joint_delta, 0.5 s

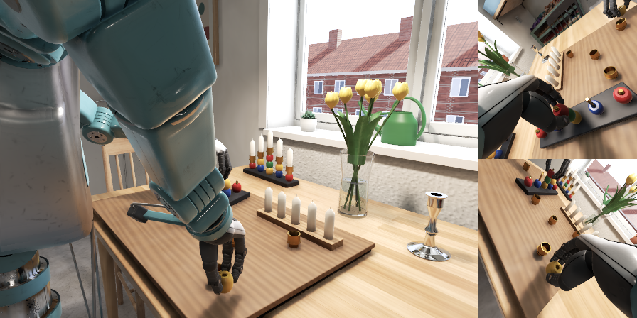R joints 68 96 -117 134 -2 -25 69, 277 -334 65, 0 0 -100, 91 41 0, 21, tips 15 30 123, 24 66 125, 6 67 125. L joints 50 21 -53 96 50 -69 -6, 492 20 119, 0 0 -100, -51 86 0, 24, tips 15 -26 124, 24 -65 125, 7 -66 125. Torso joints 302. Base. Camera 19 -706 374, 60 77 -23, 79 -62 0

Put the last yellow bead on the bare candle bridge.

R498505507505513500488487t500503499i499497499m500497499 L500500500501500500500485t500496499i499503499m500502499 B500500500
